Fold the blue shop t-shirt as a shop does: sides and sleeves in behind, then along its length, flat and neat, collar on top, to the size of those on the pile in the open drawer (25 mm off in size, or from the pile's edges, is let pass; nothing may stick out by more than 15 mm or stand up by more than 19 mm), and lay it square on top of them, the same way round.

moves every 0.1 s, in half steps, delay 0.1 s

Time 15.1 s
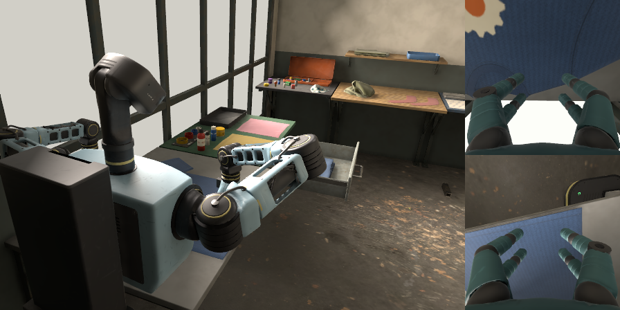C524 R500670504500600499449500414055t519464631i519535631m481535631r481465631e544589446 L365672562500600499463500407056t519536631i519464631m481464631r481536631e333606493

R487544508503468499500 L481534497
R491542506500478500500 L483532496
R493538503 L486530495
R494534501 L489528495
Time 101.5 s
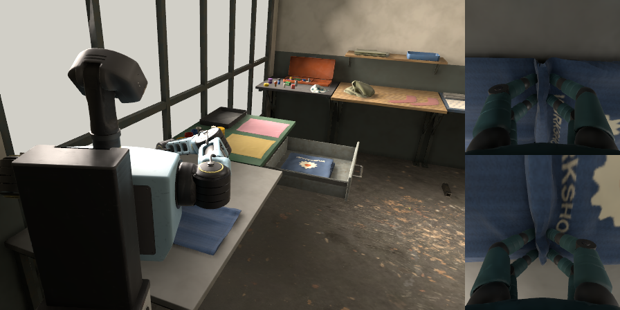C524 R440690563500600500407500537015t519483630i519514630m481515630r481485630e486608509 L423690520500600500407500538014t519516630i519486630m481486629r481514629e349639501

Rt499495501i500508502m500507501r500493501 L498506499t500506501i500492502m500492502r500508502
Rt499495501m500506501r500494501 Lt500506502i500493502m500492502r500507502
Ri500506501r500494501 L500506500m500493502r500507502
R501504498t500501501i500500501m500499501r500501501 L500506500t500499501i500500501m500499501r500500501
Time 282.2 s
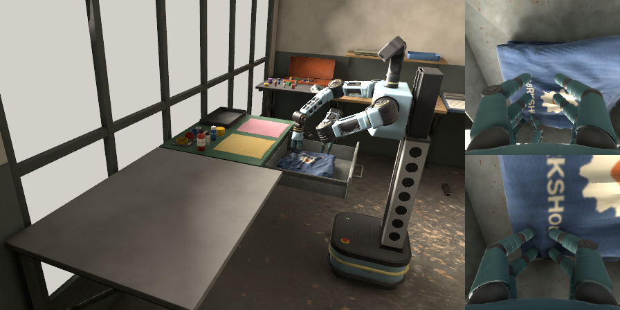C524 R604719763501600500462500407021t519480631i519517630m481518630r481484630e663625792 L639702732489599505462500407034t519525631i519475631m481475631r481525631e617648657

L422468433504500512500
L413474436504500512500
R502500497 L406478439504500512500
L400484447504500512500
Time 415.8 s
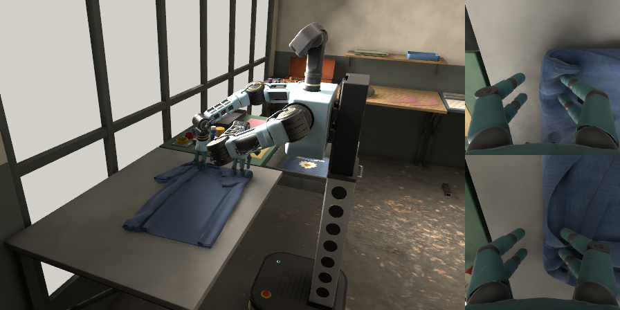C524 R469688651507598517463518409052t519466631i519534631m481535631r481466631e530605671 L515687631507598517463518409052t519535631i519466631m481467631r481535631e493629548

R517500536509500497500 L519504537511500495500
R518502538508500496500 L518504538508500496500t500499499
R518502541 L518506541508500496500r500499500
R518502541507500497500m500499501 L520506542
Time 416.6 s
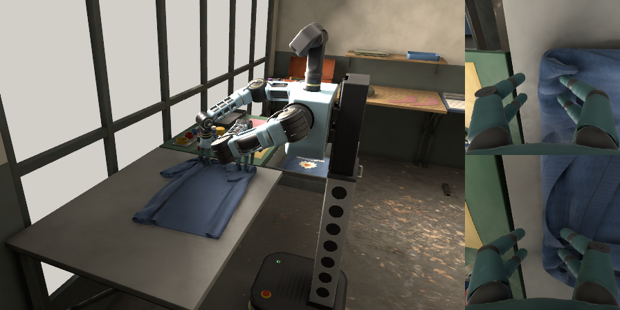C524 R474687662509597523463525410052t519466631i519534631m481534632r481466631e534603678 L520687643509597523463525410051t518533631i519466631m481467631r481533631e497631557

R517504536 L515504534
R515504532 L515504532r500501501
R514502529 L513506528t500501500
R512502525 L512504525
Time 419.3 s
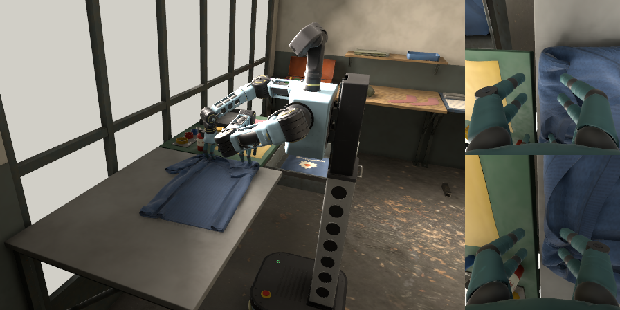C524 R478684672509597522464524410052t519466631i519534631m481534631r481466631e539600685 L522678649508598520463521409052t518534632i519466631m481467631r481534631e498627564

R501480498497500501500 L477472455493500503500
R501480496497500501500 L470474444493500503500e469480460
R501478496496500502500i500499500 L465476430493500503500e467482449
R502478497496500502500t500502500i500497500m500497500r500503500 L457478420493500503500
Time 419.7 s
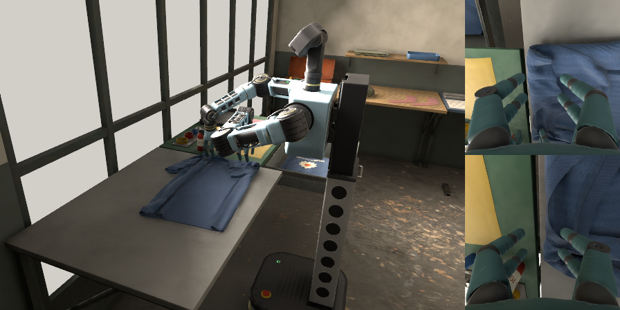C524 R478681672509597521463523410052t519466631i519535631m481534631r481466631e539599686 L518674641506598517463518409052t518534632i519466631m481467631r481534631e494624559

R501478498496500502500t500508499i500488498m500488498r500512498 L451478411493500503500
R502478497496500502500t500505500i500495500m500495500r500505500 L447480404493500503500
R502478494494500501500t500505499i500492499m500492499r500507499 L442482396492500502500
R503476492493500503500t500511498i500484496m500484496r500516496 L439484391492500502500
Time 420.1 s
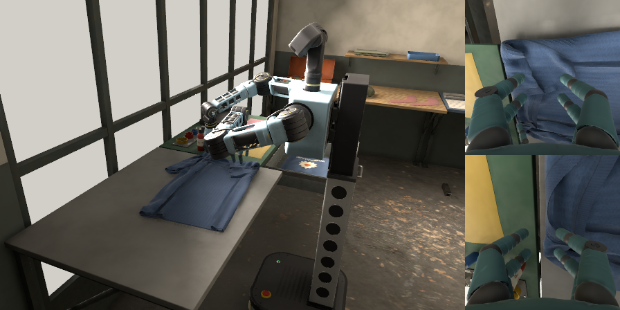C524 R478678671507598518463520409039t519472631i519527631m481526631r481473631e541597688 L510671627505599514463514408052t518534632i519466631m481467631r481534631e489623546

R503476492493500503500t500502500i500496500m500496500r500503500 L435488389
R504476491493500503500t500508498i500488497m500488497r500512497 L434490390493500503500
R505476486493500503500t500500501i500500501m500501501r500500501 L436494394493500503500
R505476486492500504500t500507499i500491498m500491498r500509498 L437496397493500503500
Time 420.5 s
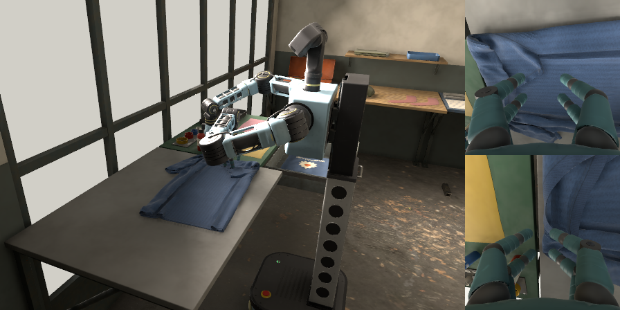C524 R478674670506599515463516409019t519480629i519516629m481515629r481484629e542595690 L499669610504599511463511408052t518534632i519466631m481467631r481534631e487621529

R505478486491500503500t500498502i500502502m500502502r500498502 L439498401493500503500
R506480485491500503500t500506499i500491498m500490498r500509498 L438500403493500503500
R506484485492500502500t500500501i500501501m500501501r500498501 L438502405
R507486483493500503500t500508497i500490496m500489496r500510496e505488503 L437502407494500501500
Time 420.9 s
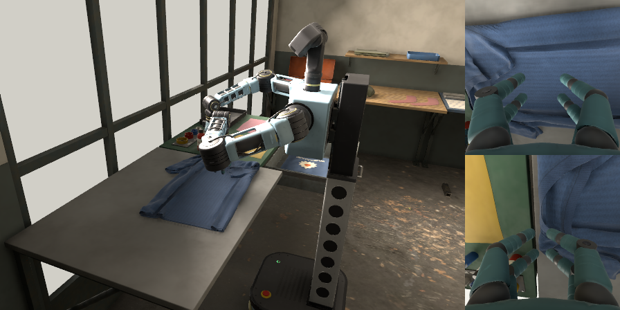C524 R479671668504599510463511408012t519483630i519511629m481511629r481488629e544594691 L489669595503600508463508408052t518534632i519466631m481467631r481534631e489618514

R507490483493500503500t500499501i500502502m500502502r500497502 L436502409494500501500
R508492484493500503500t500505499i500493498m500493498r500507498 L437502411494500501500e520474434
R508494484t500499502i500505503m500506503r500495503 L438502413494500501500
R508496484494500501500t500503499i500497499m500497499r500503499 L437502414
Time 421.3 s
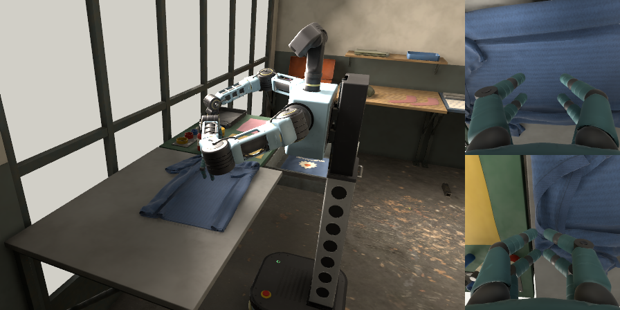C524 R479670665503600507463507408006t519487630i519508628m481508629r481491628e545593692 L479669581503600505462506408052t518534632i519466631m481467631r481534631e492615503

R511496483494500501500t500499501i500506502m500506502r500495502 L438504417496500502500
R512496482496500502500i500504502r500496502 L438504420496500502500
R512496482496500502500m500505502 L442506422495500504500
R512496482496500502500i500502501 L442506425
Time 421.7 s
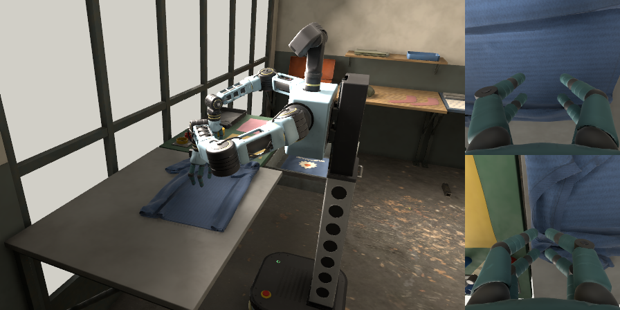C524 R481670662502600505463505407011t519486631i519513631m481513631r481487631e546592693 L469670568502600504462504407052t518534632i519466631m481467631r481534631e496612495

R512498482496500502500 L446506430496500502500
R512498482496500502500 L448506434
R511498483496500502500 L450506438
R511498483 L453508441497500501500
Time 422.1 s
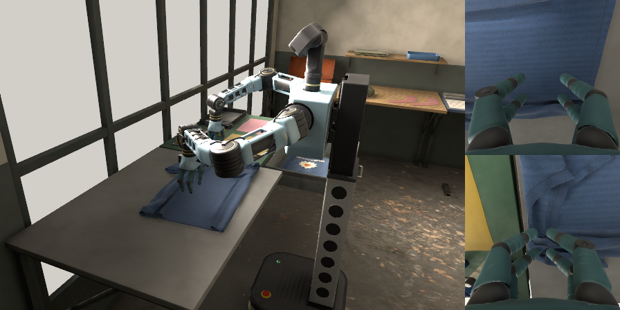C524 R482669659501600503462503407012t519486631i519514631m481514631r481486631e546592694 L460671557501600502462503407052t518534632i519466631m481467631r481534631e499611490

R512498486497500501500 L457508446
R512498486497500501500 L459508450
R511498488497500501500 L461506454498500503500
R509498490497500501500 L470504463
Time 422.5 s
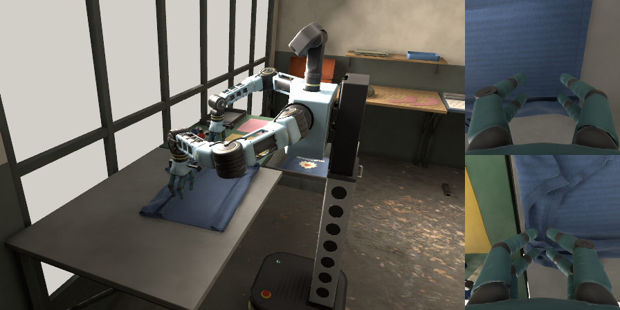C524 R484669657500600501463501407012t519486631i519514631m481514631r481486631e547592694 L453673549501600501462502407052t518534632i519466631m481467631r481534631e500610489

L482502476
hold
R503500499
L500498500
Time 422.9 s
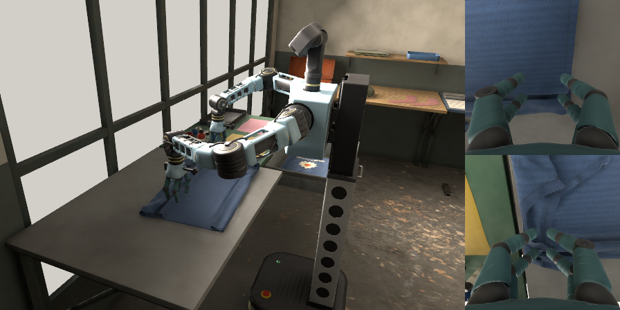C524 R484669656500600500462500407012t519486631i519514631m481514631r481486631e547592694 L450673546500600501462501407052t518534632i519466631m481467631r481534631e501610488

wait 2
R503506499t500504500i500495500m500495500r500505500 L502504501
R504512498 L503510499
R504518498t500504500i500495500m500495500r500505500 L504516501
R505522496t500504500i500495500m500495500r500505500 L504520501
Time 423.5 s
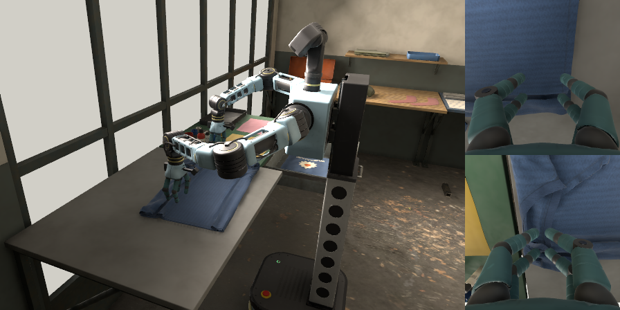C524 R484670656500600500463500407005t519489631i519510631m481510631r481490631e547593694 L450674546500600501462501407052t518534632i519466631m481467631r481534631e501611488

R505528496t500504500i500495500m500495500r500505500 L504522501
R505532496t500504500r500504500 L504526501
R505534496t500501500i500499499m500498499r500502499 L504528501
R505536496t500508497i500488494m500486494r500513494 L503530499
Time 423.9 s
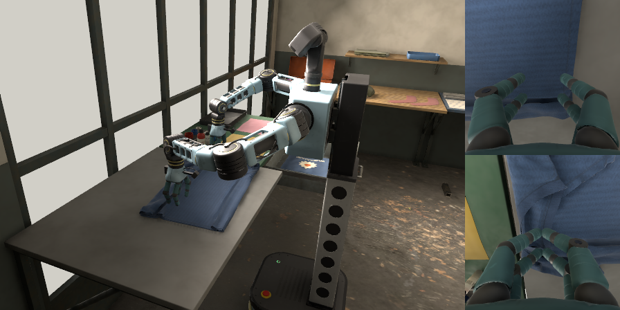C524 R485675655500600500463501407000t519493631i519506631m481507632r481493632e546595694 L450678546500600501462501407052t518534632i519466631m481467631r481534631e501612489

R505536496t500503498i500494497m500493497r500507497 L504530498
R507536497499500502500t500506497i500490496m500489495r500511495 L504532498498500499500
R508536496t500503499i500495498m500494497r500506497 L506530499
R506534494t500502499 L504528501
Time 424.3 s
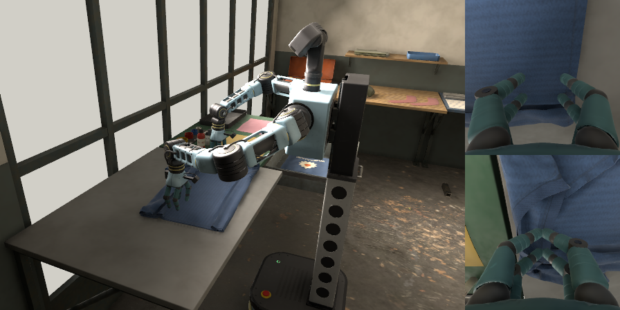C524 R485681654500600500462500407000t519493630i519505631m481506631r481494631e545598693 L451683545501600500462501407052t518534632i519466631m481467631r481534631e501613489

R505532496m500495497 L504526501
R505530496r500505498 L503524499e496504507
R504526498 L503522499e497504505
R506522499i500496498m500495498 L503518499e497502505
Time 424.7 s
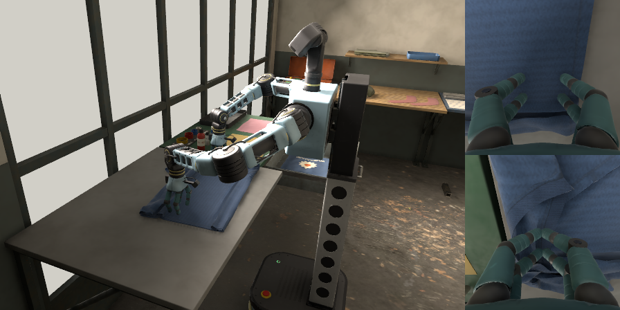C524 R486686654500600500462500407000t519493631i519505631m481506631r481494631e545600692 L451688545501600500462500407052t518534632i519466631m481467631r481534631e500614490

hold
R503508499t500513494i500481489m500480489r500520489
Rt500522486i500467476m500466475r500534475 L502500501499498502500
Rt500527482i500462468m500460467r500539467 L502500501
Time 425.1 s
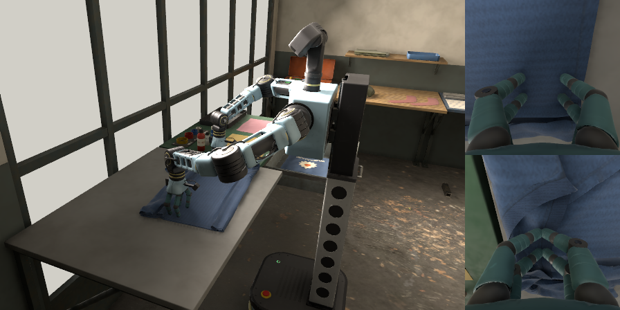C524 R486688654500600500462500407000t519494630i519504630m481505631r481495631e545601692 L451690545501600500462500407052t518534632i519466631m481467631r481534631e500615490

Ri500462468r500539467
R503498499 L503500499500500500500
hold
L503498499
R502500501 Lt501500499
hold
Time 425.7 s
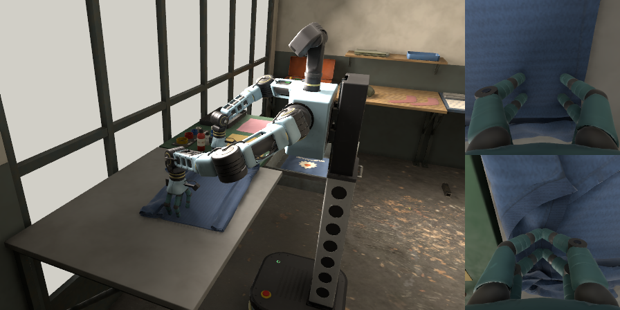C524 R486689653500600500462500407000t519495629i519504630m481504630r481495631e545601692 L451690545500600500463500407052t519534631i519466631m481467631r481534631e500615490

R502502501
hold
R503502499
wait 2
R502502501
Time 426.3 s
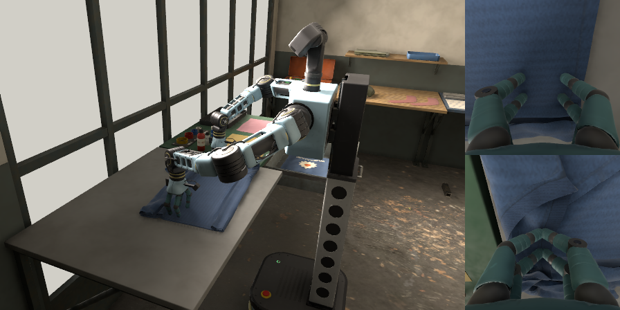C524 R486689653500600500462500407000t519495629i519504630m481504630r481495631e544602692 L451690545500600500463500407052t519534631i519466631m481467631r481534631e500615490

hold
hold
hold
R503500499
hold
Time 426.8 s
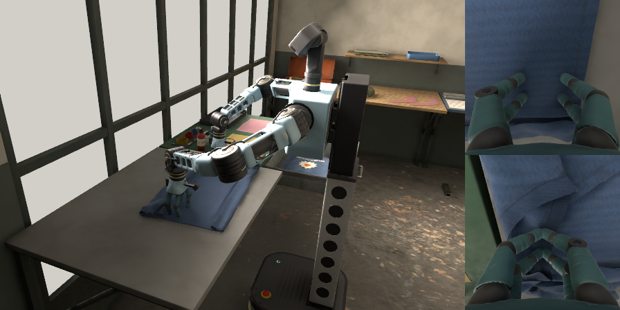C524 R486689653500600500462500407000t519495629i519504630m481504630r481495631e544602692 L451690545500600500463500407052t519534631i519466631m481467631r481534631e500615490

hold
L502502501
L502506501
L502508501
L503510499r500501500
L503512499m500499500
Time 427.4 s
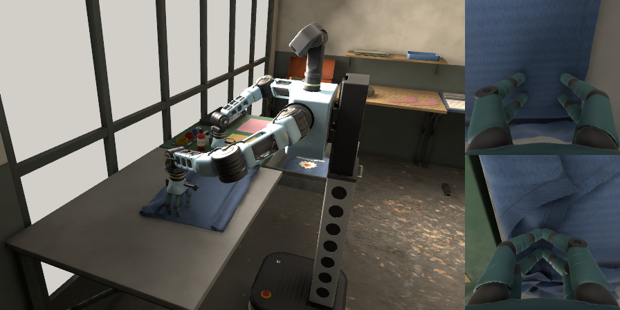C524 R486689653500600500462500407000t519495629i519504630m481504630r481495631e544602692 L451690545500600500463500407052t519534631i519466631m481467631r481534631e500615490

L503510499t499500501
hold
R500500500
Lm500498500
Lt500499500
Li500498500
Lm500498501
hold
Lm500497501
Lr500500501
hold
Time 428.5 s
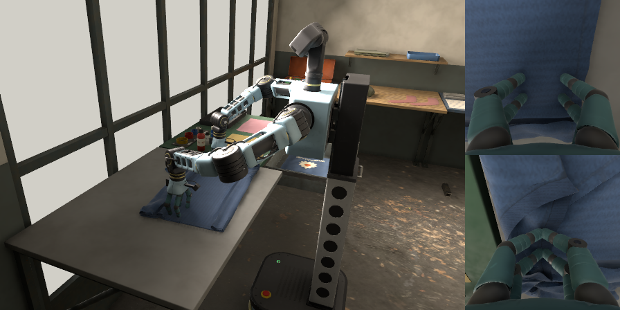C524 R486689653500600500462500407000t519495629i519504630m481504630r481495631e544602692 L451690545500600500463500407052t518534631i519466631m481466631r481534631e500615490

L501508496
L497510491
L494510484i500499501
L492510480
L490510476
L489510473t501501500r500503500
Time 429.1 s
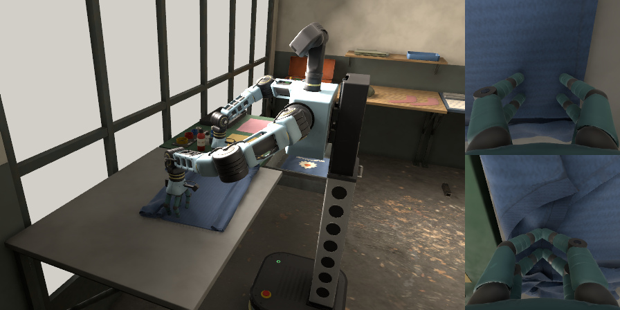C524 R486689654500600500462500407000t519495629i519504630m481504630r481495631e544602692 L450690544500600500462500407053t518533631i519463631m481463631r481531631e501615490

L489510471i500502500m500502500r500504500
L486510467t500502500i500503500r500505500
L485510466i500504500m500503501r500505501
L484510463t500503501m500503501r500505501
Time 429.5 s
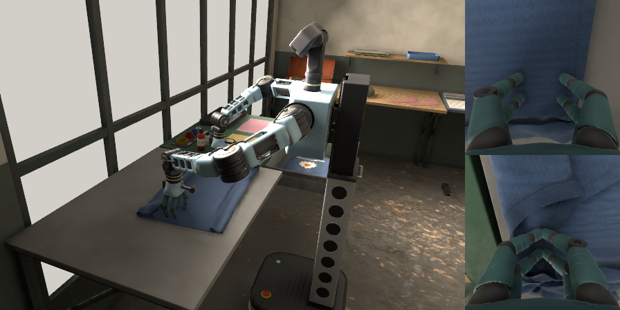C524 R486689654500600500462500407000t519495629i519504630m481504630r481495631e544602692 L448690540500600500462500407053t519532631i519463631m481463631r481532631e501614489

L484510463i500504500m500504500r500505501
L484510460i500504500r500505501
L482510462t500503500
L484510460i500503499m500503500
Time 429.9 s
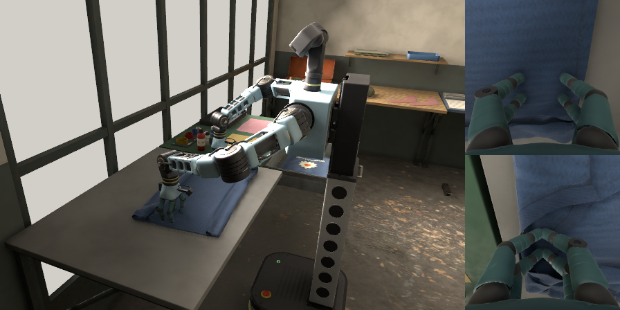C524 R486689654500600500462500407000t519495629i519504630m481504630r481495631e544602692 L445690535500600500462500407052t519534631i519466631m481465631r481534631e502614488

L484510460i500503499m500503500r500505500
L484510460
L482510459
L484510460
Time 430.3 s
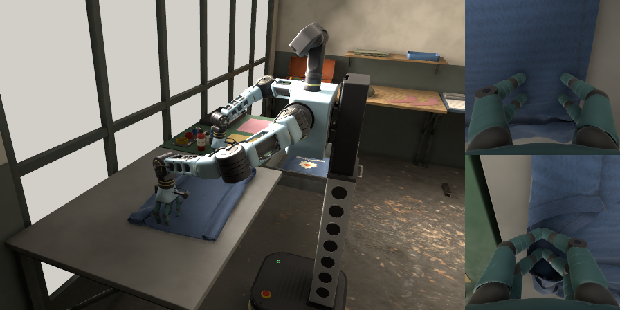C524 R486689654500600500462500407000t519495629i519504630m481504630r481495631e544602692 L443690529500600500462500407052t519535631i519467631m481466631r481535631e503613487

L484510460t499501500i500501500
L484510463r500503500
L484510463i500500501
L485510466r500502501
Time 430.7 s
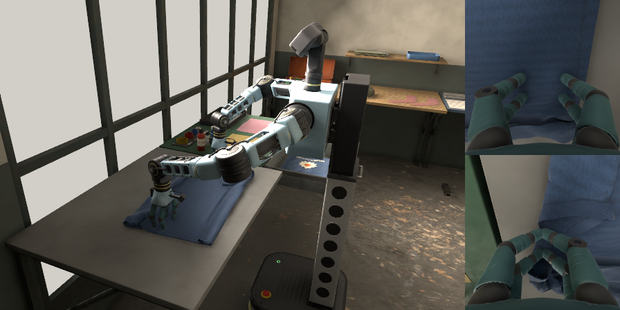C524 R486689654500600500462500407000t519495629i519504630m481504630r481495631e544602692 L440690524500600500462500407051t518535631i519468631m481466631r481535631e503613487

L486510467t500500501
L488510468t501500500i500499500
L489510471
L489510473
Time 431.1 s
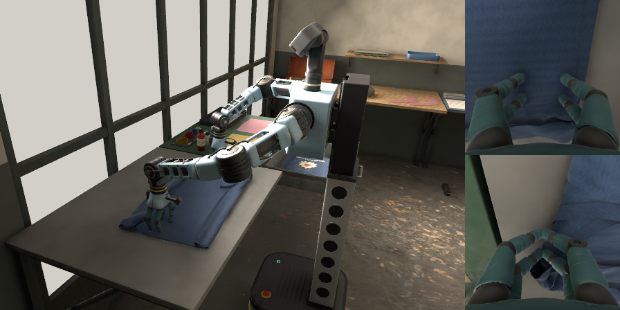C524 R486689654500600500462500407000t519495629i519504630m481504630r481495631e544602692 L438690520500600500462500407051t518534631i519466631m481466631r481534631e503613486

L491510474
L491510477
hold
Lm500503499
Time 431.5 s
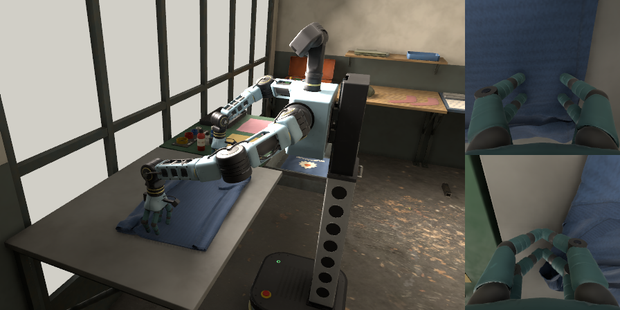C524 R486689654500600500462500407000t519495629i519504630m481504630r481495631e544602692 L436690516500600500463500407052t519534631i519466631m481466631r481534631e503613487

Rt500521487i500467475m500467474r500533474 L500510493t500502500r500503500
Rt500515491i500475483m500474482r500526482
Rt500509495i500484490m500483489r500517489 Lm500502500
Rt500502498i500493496m500493495r500507495 Lm500501500
Rt500498500i500499499m500498498r500502498
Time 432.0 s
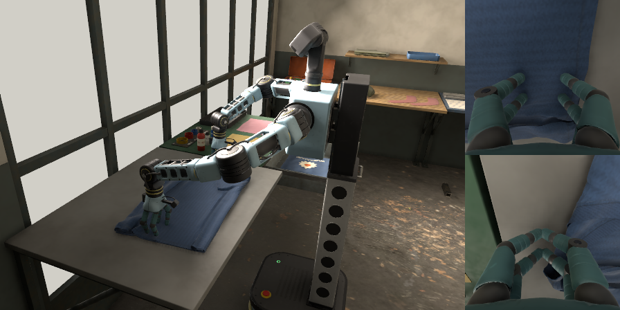C524 R486689654500600500462500407000t519493630i519505630m481505630r481494630e544602692 L436690516500600500462500407052t519534631i519466631m481467631r481534631e503613487

Ri500499499m500498499r500502499 Lt499501501
Ri500499499r500502499 Lm500501501
Rt500495501i500505501m500505501r500495501
Rt500499501i500502501m500502501r500499501 Lm500501501
Rt500496501i500506501m500505501r500495501 Lr500502501
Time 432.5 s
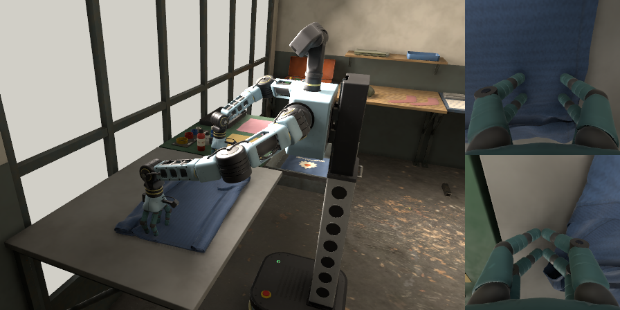C524 R486689654500600500462500407003t519489631i519508630m481509631r481491631e544602692 L436690516500600500463500407052t518534631i519466631m481466631r481535631e503613487

R501492498t500498500i500505500m500505500r500495500
R501482498501500498500t500497500i500506500m500506500r500494500 Lt500501500
R501472498504500498500t500498500i500505500
R501464498507500497500t500496500i500505500m500505500r500496500
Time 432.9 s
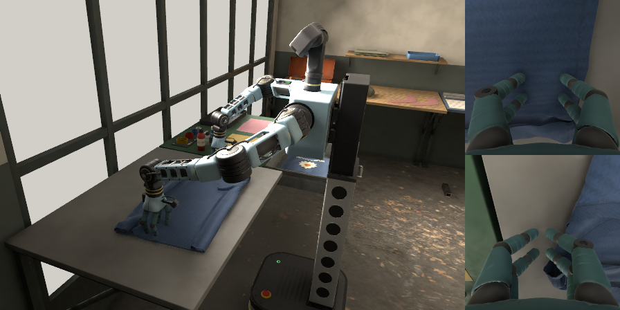C524 R486687654500600500462500407011t519486631i519514631m481514631r481486631e544601692 L436690516500600500463500407052t518534631i519466631m481466631r481535631e503613487

R502460497508500496500r500497500 Lm500501500
R505458496511502495500t500497500i500504500m500503500r500496500
R505460496512502493500t500497500i500504500m500503500r500496500 Lt501501500m500501500
R509464494513500495500t500497500m500503500 Lm500501500
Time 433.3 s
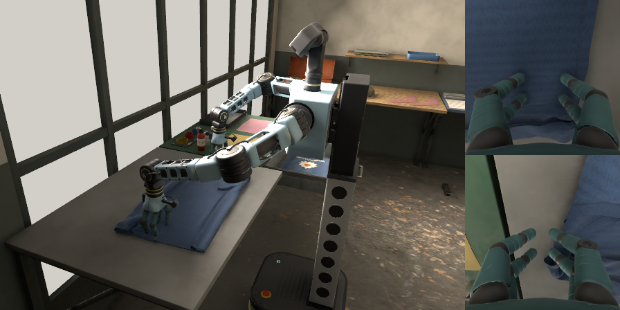C524 R487681653502600505462506408020t519482631i519518631m481518631r481482631e544597691 L436690516500600500463500407052t518534631i519466631m481466631r481534631e503613487

R514468493514500493500t500496500i500504500m500504500r500496500 Lm500500499r500501500
R520472492517500492500 Lm500500499
R528474490520500492500t500496500i500504500m500504500r500496500 Lm500500501
R535478487520500492500 Lt500501500m500500501
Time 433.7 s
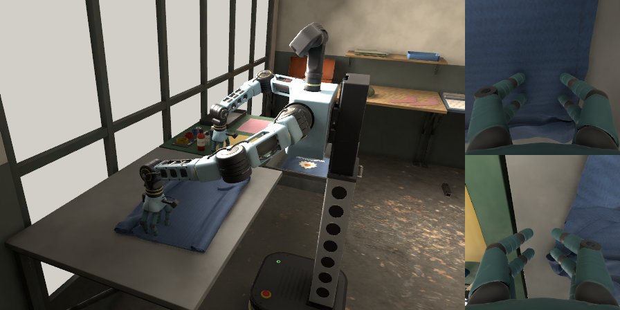C524 R490676652506599514463515409028t519478631i519522631m481522631r481478631e542594689 L435690516500600500463500407052t519534631i519466631m481466631r481534631e503613487

R542480485520500492500t500495500i500505500m500505500r500495500
R544484481520500492500t500498500i500503500m500503500r500497500
R547488481520500492500t500497500i500504500m500504500r500496500
R547490481520500492500t500498500
